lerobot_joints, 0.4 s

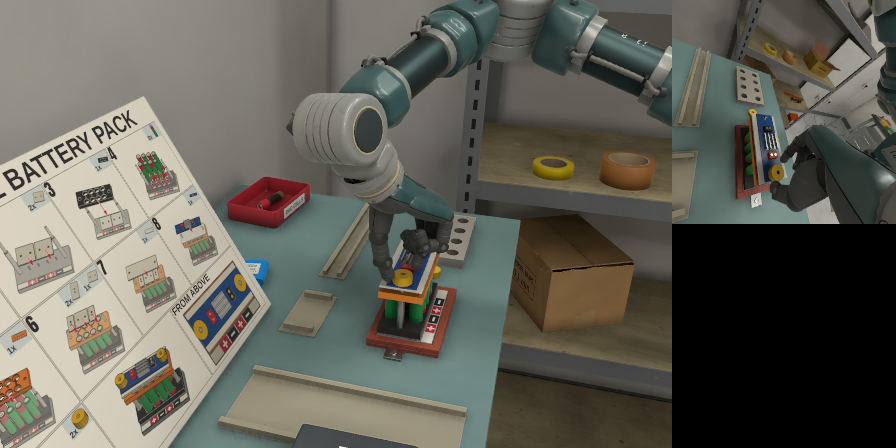R joints 110 14 -110 91 119 -111 -163, 451 -40 112, 0 -1 -100, -58 -82 1, 17, tips 15 25 124, 15 69 126, 6 44 74, -10 40 66, -21 39 59. Torso joints 627. Base. Camera 289 666 517, 30 -85 -44, -94 -33 0
{"j1.pos": 109.7, "j2.pos": 14.3, "j3.pos": -110.5, "j4.pos": 91.4, "j5.pos": 119.5, "j6.pos": -110.9, "j7.pos": -163.1, "grip.pos": 17, "thumb_x.pos": 15.0, "thumb_y.pos": 24.9, "thumb_z.pos": 124.1, "index_x.pos": 15.4, "index_y.pos": 69.0, "index_z.pos": 125.5, "middle_x.pos": 6.1, "middle_y.pos": 43.8, "middle_z.pos": 74.1, "ring_x.pos": -9.9, "ring_y.pos": 40.2, "ring_z.pos": 66.0, "little_x.pos": -21.3, "little_y.pos": 38.8, "little_z.pos": 59.4, "t1.pos": 627.4, "forward.pos": 0.0, "left.pos": 0.0, "turn_left.pos": 0.0}

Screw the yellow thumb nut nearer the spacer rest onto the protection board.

{"j1.pos": 109.1, "j2.pos": 14.3, "j3.pos": -110.7, "j4.pos": 91.8, "j5.pos": 119.0, "j6.pos": -110.4, "j7.pos": -162.7, "grip.pos": 8, "thumb_x.pos": 15.3, "thumb_y.pos": 30.2, "thumb_z.pos": 124.1, "index_x.pos": 15.5, "index_y.pos": 61.1, "index_z.pos": 125.6, "middle_x.pos": 6.1, "middle_y.pos": 43.9, "middle_z.pos": 74.3, "ring_x.pos": -9.9, "ring_y.pos": 40.3, "ring_z.pos": 65.4, "little_x.pos": -20.7, "little_y.pos": 38.9, "little_z.pos": 58.8, "t1.pos": 627.4, "forward.pos": 0.0, "left.pos": -0.1, "turn_left.pos": 0.0}
